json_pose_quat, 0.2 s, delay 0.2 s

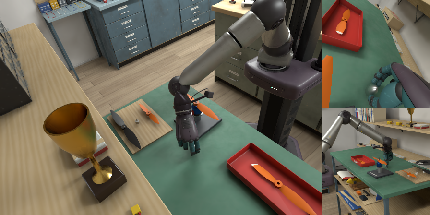R 612 90 29, 0 0 -100, 46 89 0, 27, tips 15 26 124, 24 68 125, 7 68 125, -10 40 66, -21 39 59. Camera 904 517 711, -31 -68 -67, -83 53 -15
{"arm": {"position": [0.612, 0.090, 0.029], "rotation": [0.002, -0.236, -0.972, 0.000], "gripper": 0.027, "thumb": [0.015, 0.026, 0.124], "index": [0.024, 0.068, 0.125], "middle": [0.007, 0.068, 0.125], "ring": [-0.010, 0.040, 0.066], "little": [-0.021, 0.039, 0.059]}}

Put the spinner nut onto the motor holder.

{"arm": {"position": [0.611, 0.089, 0.015], "rotation": [0.001, -0.249, -0.968, 0.001], "gripper": 0.007, "thumb": [0.014, 0.027, 0.124], "index": [0.024, 0.063, 0.125], "middle": [0.007, 0.065, 0.125], "ring": [-0.010, 0.041, 0.065], "little": [-0.022, 0.040, 0.059]}}
